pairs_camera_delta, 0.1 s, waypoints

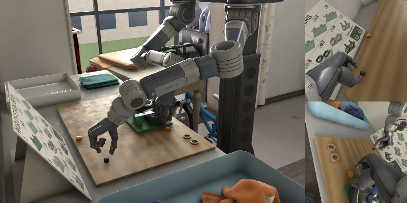R 60 76 1154, 3 93 37, -41 35 -84, 22, tips 15 21 124, 15 72 125, 7 43 74, -10 40 66, -21 39 59. L -156 160 960, 4 93 37, 97 6 -24, 16, tips 15 -25 124, 15 -69 125, 6 -44 74, -10 -40 66, -21 -39 60. Base. Camera 555, -3 -93 -37

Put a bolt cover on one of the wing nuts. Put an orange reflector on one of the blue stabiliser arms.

R: position x=+2 y=+23 z=+9 grip=-1 thumb thumb_x=+0 thumb_y=+1 thumb_z=+1 index index_x=+0 index_y=+0 index_z=+0 middle middle_x=+0 middle_y=+0 middle_z=+0 ring ring_x=+0 ring_y=+1 ring_z=+0 little little_x=-1 little_y=+0 little_z=-1 | L: position x=+2 y=+25 z=+10 rotation rx=+0.1 ry=+0.1 rz=-0.1 grip=-1 thumb thumb_x=+1 thumb_y=+0 thumb_z=+0 index index_x=+0 index_y=+0 index_z=+0 middle middle_x=+0 middle_y=+0 middle_z=-1 ring ring_x=+0 ring_y=-1 ring_z=+0 little little_x=+0 little_y=+0 little_z=+0 | base forward=+0 left=+0 turn_left=+0.0
